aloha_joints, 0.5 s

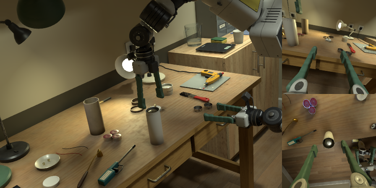R joints 0 145 18 80 -63 46 29, 628 -536 186, 0 0 -100, -100 0 0, 88. L joints 89 -10 -90 86 -3 -10 -129, 408 -409 61, 3 -100 -9, -100 -3 0, 88. Torso joints 257. Camera 1435 271 691, -63 -67 -39, -68 72 -14
[1.545, -0.166, -1.566, 1.497, -0.054, -0.175, -2.246, 0.71, 0.002, 2.523, 0.314, 1.392, -1.097, 0.795, 0.503, 0.71, 0.257]

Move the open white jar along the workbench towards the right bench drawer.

[1.543, -0.165, -1.567, 1.496, -0.053, -0.174, -2.246, 0.71, -0.069, 2.455, 0.416, 1.405, -1.144, 0.694, 0.498, 0.71, 0.258]
